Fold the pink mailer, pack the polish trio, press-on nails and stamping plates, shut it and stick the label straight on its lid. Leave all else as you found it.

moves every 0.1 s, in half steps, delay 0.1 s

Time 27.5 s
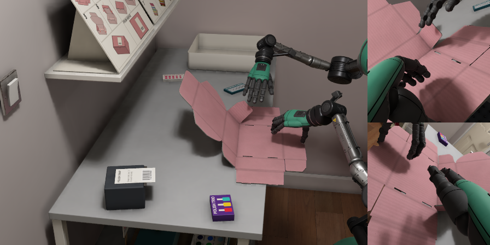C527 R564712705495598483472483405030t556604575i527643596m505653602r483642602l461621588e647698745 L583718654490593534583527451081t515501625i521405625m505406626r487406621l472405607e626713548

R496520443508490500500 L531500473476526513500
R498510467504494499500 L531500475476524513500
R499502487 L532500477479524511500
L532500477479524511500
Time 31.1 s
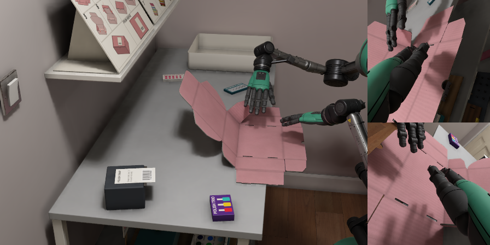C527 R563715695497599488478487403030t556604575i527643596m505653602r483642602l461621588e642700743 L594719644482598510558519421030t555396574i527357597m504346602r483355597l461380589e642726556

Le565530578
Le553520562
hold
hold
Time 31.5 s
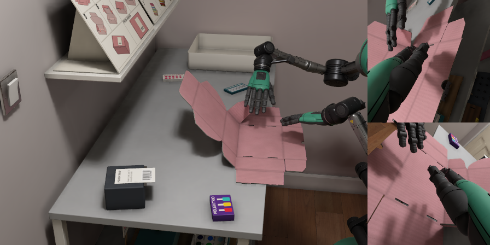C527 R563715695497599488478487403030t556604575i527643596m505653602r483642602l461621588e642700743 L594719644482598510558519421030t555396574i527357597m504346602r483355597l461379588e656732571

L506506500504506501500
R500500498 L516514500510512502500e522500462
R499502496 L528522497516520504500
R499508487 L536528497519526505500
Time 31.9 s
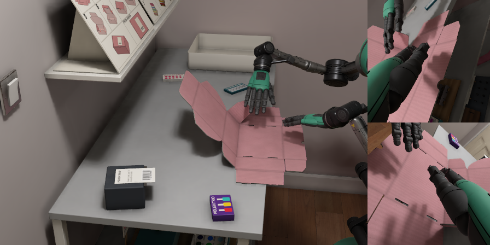C527 R563716694497599488478487403030t556604575i527643596m505653602r483642602l461621588e642700743 L597721644481597516553524418030t555396574i527357597m504346602r483355597l461379588e658733568

R494526466502498500500 L538532497522528503500
R487546445504496501500 L538532497524528504500
R485556436504496499500 L538532497524530504500
R486558441504496499500 L538534497522530501500
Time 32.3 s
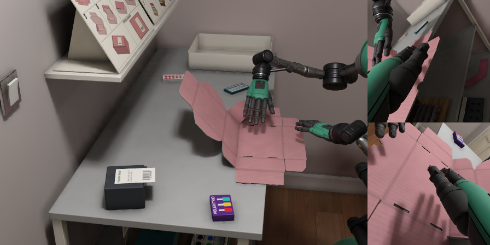C527 R561723686498599489480489403030t556604575i527643596m505653602r483642602l461621588e640702740 L605727644483592535534539414030t555396574i527357597m504346602r483355597l461379588e670731554

R491554461 L538534497522528501500
R496546483 L538534497522528503500
R499536496 L533540498522528503500
R500526498 L525550500522528501500e504490483
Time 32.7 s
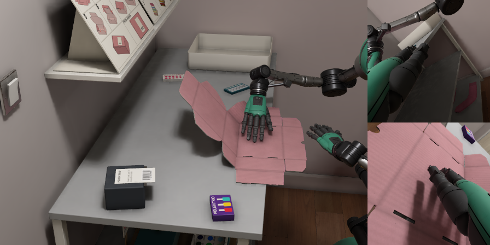C527 R560734679498600491482491402030t556604575i527643596m505654601r483643601l461621588e637707735 L613735644490585552514553417030t555396574i527357597m504346602r483355597l461379588e676725542

R502520500r499502497 L505568503520524501500e498504508
Rm500497504r500498502 L486576507518520500500e485516527
R500512500505498497500i500499501r500501498 L454560511512510501500
Ri500499502m500496505 L429532513506500501500
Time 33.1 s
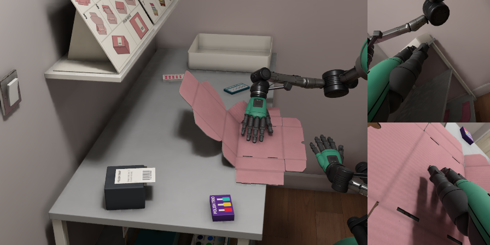C527 R560735679496599488482488402032t556604575i527644596m504656598r483644598l461621588e639708734 L613749645499576565501565424030t555396574i527357597m504346602r483355597l461379588e676726542

Rm500495505r500501497 L425500510496494499500
Rm500495506r499501497 L437472503488490499500
Ri500499501m500494507r499500497l500499500 L460448494480488499500
Ri500499500m500495506 L481434487472490497500
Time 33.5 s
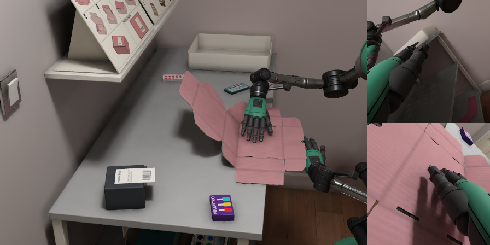C527 R559735679496599487482487402032t556604575i527645596m504656598r482645597l461621588e639708734 L599748647497579561505561421030t555396574i527357597m504346602r483356598l461379588e665728548

Ri500499501m500493508r500499499 L488434483467492498500r499499499
Ri500496505r500500499l499504495 L488440483466492498500e439478479
Ri501496505r500501501 L486446482464490495500e433478488
R504518499i501495507m501489512r500500502l499504495 L483446484464490495500l500501500
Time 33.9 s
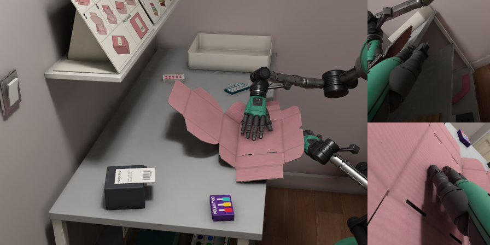C527 R559734679496599485482485403034t555604573i526648590m504658596r482645595l461619589e639708734 L596735643495592540511540409030t555396574i527357597m504346602r483355597l461379588e655724543

Ri502492510m501491511 L481446485464490495500
Ri502491511m501488514 L479448486464488495500
Ri502492509m501488514 L478454490467486494500l498496495
Ri503492510m502488513 L475458494467484492500l496494492
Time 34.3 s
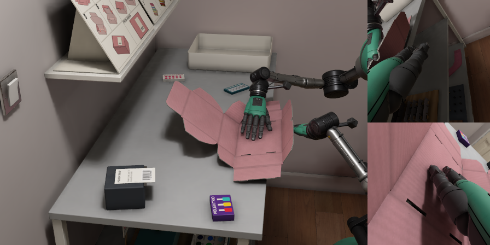C527 R559734678496599485481484403033t555604574i525648591m502657597r482645597l461620588e639708734 L593725638497599514521515403030t555396574i527357597m504346602r482355598l465384593e640720545

Ri504491511m503488513 L472460497469480492500l495492490
Ri505488513m505487514 L471464499471476493500l491492489
Rt502498503i505489512m505486515 L470468503473474491500r499499499l491491489
Rt503498503i506488513m506485516 L468474506477472492500l490491488
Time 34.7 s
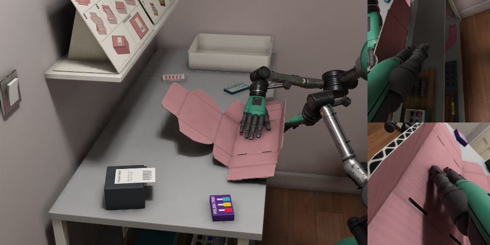C527 R558733678497599485479484403032t553605573i523648591m500656598r482645597l461620588e638708734 L590719637503599490532490406030t555396574i527357597m504346602r486355598l470384593e625714553

Rt504498502i506488513m507485516 L471480507483476494500r496500499l488491487
Rt502499500i507488512m507485515 L478486505487480495500r495498497l487494490e470476519
Rt500501499i503495505m508487512 L489496503r499500499l489495489e484484506
Rt501500499i502496504m508488511 L494500500l489496490
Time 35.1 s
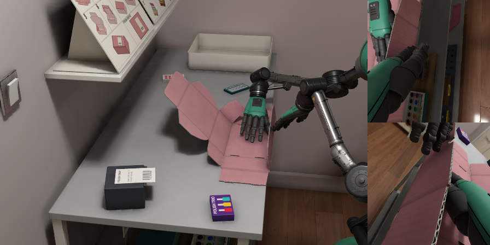C527 R559735679497599486480486403028t555603576i528640600m501652603r482645597l461620588e639708734 L586715638510597478544476413030t555396574i527357597m504346602r482355597l463377586e616708561

Rt501501498i501497503m509488511 Ll489496489
Rt503500498 Ll492498493
Rt504500498i500498503m508488511 Ll494498493
Ri500498502m508488511 Lr500500501l495498493
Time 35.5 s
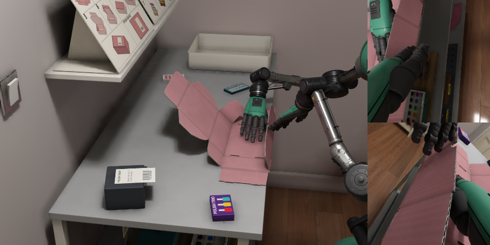C527 R559735679496599486480486403027t552605575i529640600m504653603r482645597l461621588e639708734 L586715638510597479544476414030t555396574i527357597m504346602r482355597l457376583e615707561

Ri500498502 Ll495497491
Rt504499498i499497503m507488511 L499504496504504501500l496498493
Ri499499501 L499508489510510502500
Rt507498498i499500500m507489510 L500510484516518504500r500499499l497498492
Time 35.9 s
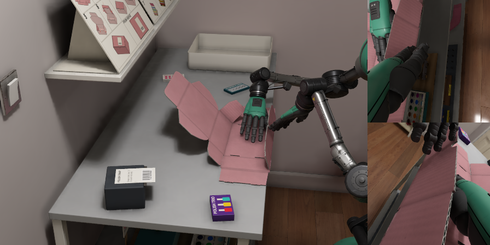C527 R559735679496599486480486403027t552605575i528641599m505653602r482645597l461621588e639708734 L586715637508598480543478412030t555396574i527357597m504346602r482355598l456375581e616708560

R508514500 L503514480517524504500r500500499l497498494
R513514499i499500500 L506518483521526505500l498498497
R517514498t506498499i499500500 L511524488525524506500r500501500l499499499
R523512498t506498500 L516530496527522507500l499499501
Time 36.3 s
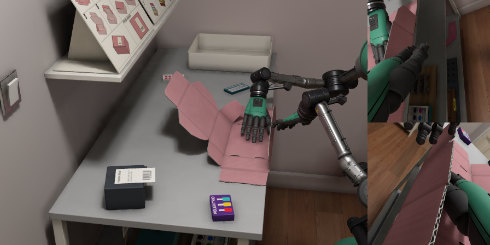C527 R560735678497599487480486403028t555605573i527642598m506653602r482645597l461621588e639708734 L587718634501600493528493404030t555396574i527357597m504346602r482355597l455374577e622711552

R528512497t507497500i500500499m505488511 L516534500530520505500l500500502
R528512497t507497501 L517540504530518503500l500500502
R528514497t505497501 L519544507533516502500l501503504
R530514497t506497501i500501500m504488512 L518546509533512502500l502502503
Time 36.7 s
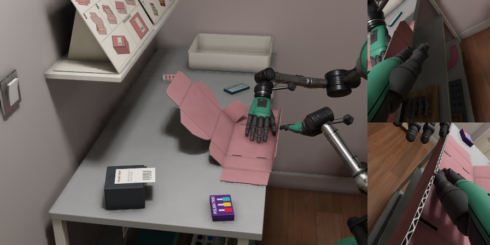C527 R564735678497599487480487403029t556604573i526642597m506653602r482645597l461621588e642708736 L591725635497599515513515402030t555396574i527357597m504346602r482356597l456374579e634717544

R530512497t504498501 L517546508531510501500l502502504
R526504496t508497501 L512540509521508499500l502502504
R521496497t508497500m504488512 L506530508511506497500l501503505
R506486500509498498500t510497500m503489511 L503518505l499504505
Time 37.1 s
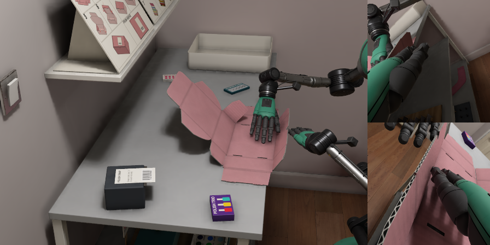C527 R568734677497599487480487403027t551605575i526643597m506652604r482645597l461621588e645708738 L594731637495593536506536407030t555396574i527357597m504346602r482356597l461372579e648721540

R487482501509500498500 L500512502l497505506
R470488503506504500500m501492508 L498510501497500495500
R462500505504506501500t501500500m500497502 Ll498505506
R470516503502506500500t497502500m499500500l500499500 L500502500l501501502
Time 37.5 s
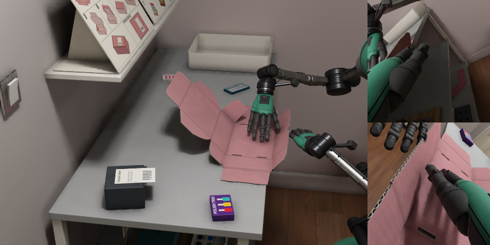C527 R564731677498599490478490403027t560602574i526643597m510645611r482645597l461621588e642707737 L594733638496593537506537407030t555396574i527357597m504346602r482356597l459377584e649721540

R485528502t496502500m499500499
R495530503t496502500m498500500
R498528501m497496504l499504495
R500522500t501500500m496495505 Ll500500499
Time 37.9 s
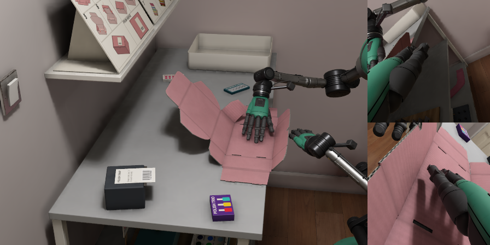C527 R561735678496599488476488404030t556604574i526643597m511653602r482645597l461618591e641708735 L594733638497593536506537407030t555396574i527357597m504346602r482355597l460377586e649721540

Rt501500500m495493507
Ri501500500m494493508
Rt498501500m494493508
R500510498509502496500i501499500m493493509r501499501
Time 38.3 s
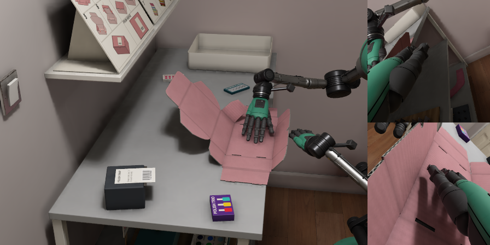C527 R561735678496599487476487404031t557604574i526644596m509655599r482645597l461621588e641708735 L594733638497593536506536407030t555396574i527357597m504346602r482356597l460377585e649721540

R500500498m492492509
R500488500m492491510
R498474501t501499500m493491510
R495462505m496492508
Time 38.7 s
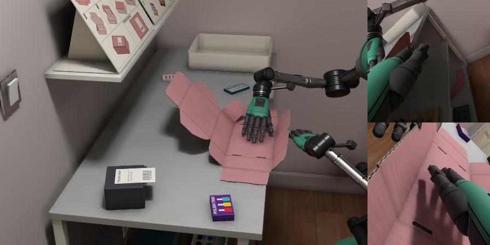C527 R561733677497599489476489404028t555604574i527643596m502652604r483644598l461621588e641708735 L594733638497593536506537407030t555396574i527357597m504346602r482355597l460377585e649721540

R484466508t500499500m499495505
R473480510t499500500m504504496
R471502507t499501500m505507493
R478520505500502500500i500500501m504507493
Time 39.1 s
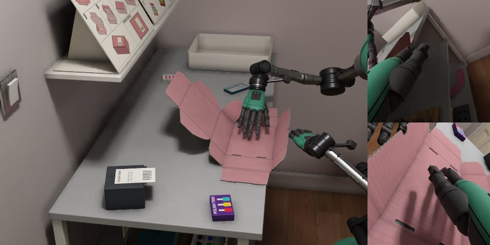C527 R556728679497600491475491404027t555603574i527643596m501648608r483644598l460621588e636705735 L594733638497593536506536407030t555396574i527357597m504346602r482355597l460377585e649721540

R489532503
R498538501
R500534500t501500500
R502528500
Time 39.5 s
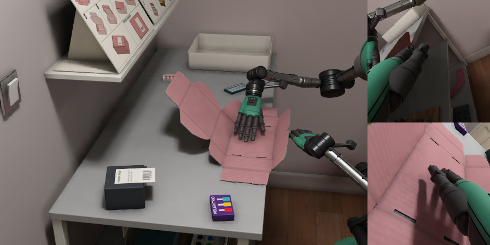C527 R554734680497600491475490404031t555604574i527644597m504656599r483645598l460621588e635707733 L594733638497593536506536407030t555396574i527357597m504346602r482355597l460377585e649721540

R506524500i499500500 L500498500
R511520497t497501500m500495505 L500498502
R517516496i500498502m501494507 L500494502
R522514495t500499500 L500492500
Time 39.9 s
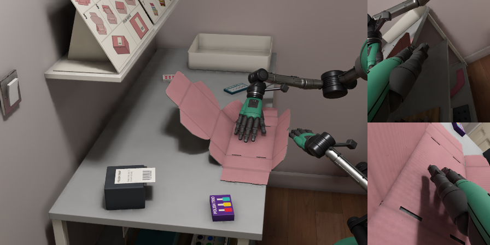C527 R555736680495599488474487404033t555604574i525646594m502658596r481647595l460621588e638708733 L594733638497593536506536407030t555396574i527357597m504346602r482356597l460377585e649721540

R526512496t501499500i502496504m504495506r501497504 L500492500500502500500
R528512497m504494507 L500492502
R526512496t501500500m505493508r502496505 L500492502
R526514496i503497504 L500492502
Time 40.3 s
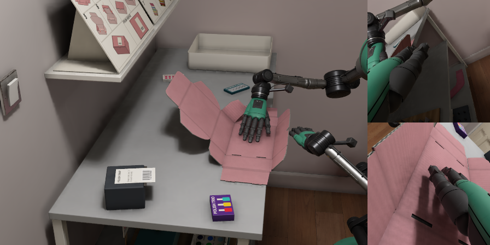C527 R559736678495599488473487405033t555604574i525646594m502658596r481647595l460621588e641708735 L594731638497593536505536407030t555396574i527357597m504346602r482355597l460377585e648721540

R523514498i503496505m504493509l500499500
R519514499m504492510r503495505 L500496500
Ri502495506m505492510r503495506
Ri502495506m505490511r503495506l499504495 L498498500
